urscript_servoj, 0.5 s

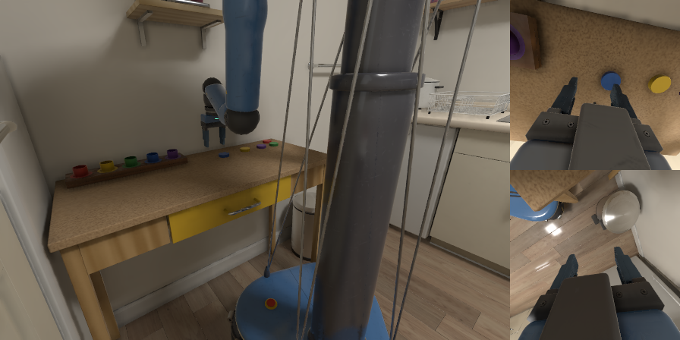R joints 22 -7 117 2 -104 -111, 382 -330 820, 10 0 -99, 99 -1 10, 70. L joints 6 2 108 -1 -105 11, 459 258 828, 8 3 -100, 29 -96 -1, 64. Torso joints 672. Base. Camera -542 400 1078, 89 -29 -36, -31 -95 -2
servoj([0.3883, -0.1290, 2.0386, 0.0408, -1.8169, -1.9403]) # right
rq_move(65) # right
servoj([0.0985, 0.0395, 1.8847, -0.0251, -1.8363, 0.1929]) # left
rq_move(82) # left
set_torso([0.672])
set_base([0.000, 0.000, 0.0000])

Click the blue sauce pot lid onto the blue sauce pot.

servoj([-0.0039, 0.0426, 1.7750, -0.0231, -1.7387, 0.3007]) # left
